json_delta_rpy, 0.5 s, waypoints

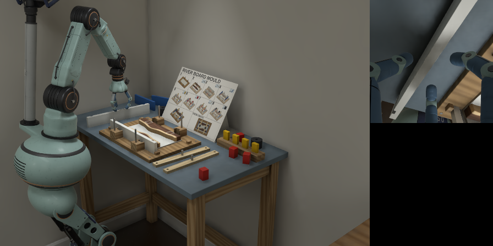R 370 149 77, 0 0 -100, -11 -99 0, 60, tips 0 -38 147, 33 19 146, -33 19 146. Base. Camera -924 -1851 931, 61 70 -37, 75 -66 0

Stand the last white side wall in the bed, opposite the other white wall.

{"arm": {"position": {"x": 0.9, "y": -0.9, "z": -24.9}, "grip": 0.11, "thumb": {"thumb_x": 0.0, "thumb_y": 24.1, "thumb_z": -0.2}, "index": {"index_x": -19.7, "index_y": -11.7, "index_z": 0.1}, "middle": {"middle_x": 19.7, "middle_y": -11.7, "middle_z": 0.1}}, "base": {"forward": 0.0, "left": -0.2, "turn_left": 0.0}}
